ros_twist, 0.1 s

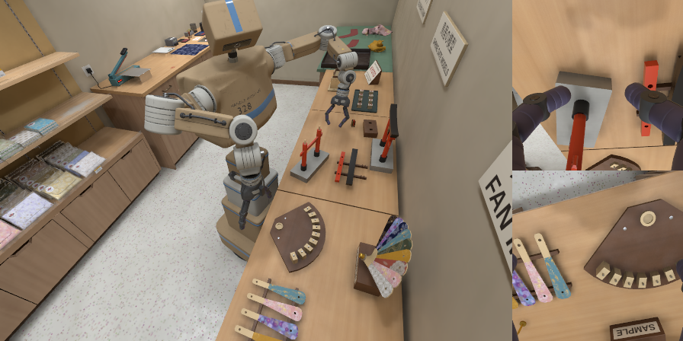R 399 -390 251, 0 0 -100, 0 100 0, 126, tips 0 -74 146, 0 74 147. L 355 342 149, 1 -30 -95, 99 16 -4, 44, tips 0 30 146, 0 -30 146. Base. Camera 733 -722 885, -49 52 -70, 79 61 -10

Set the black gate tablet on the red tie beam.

right_twist: {linear: {x: 0.000, y: 0.000, z: 0.000}, angular: {x: 0.00, y: 0.00, z: 0.00}}
right_gripper: {position: 0.126}
right_thumb: {thumb_x: 0.000, thumb_y: 0.000, thumb_z: 0.000}
right_index: {index_x: 0.000, index_y: 0.000, index_z: 0.000}
left_twist: {linear: {x: 0.027, y: 0.275, z: -0.075}, angular: {x: 0.20, y: -0.02, z: 0.60}}
left_gripper: {position: 0.044}
left_thumb: {thumb_x: 0.000, thumb_y: 0.000, thumb_z: 0.000}
left_index: {index_x: 0.000, index_y: 0.000, index_z: 0.000}
cmd_vel: {linear: {x: 0.000, y: 0.000}, angular: {z: 0.00}}
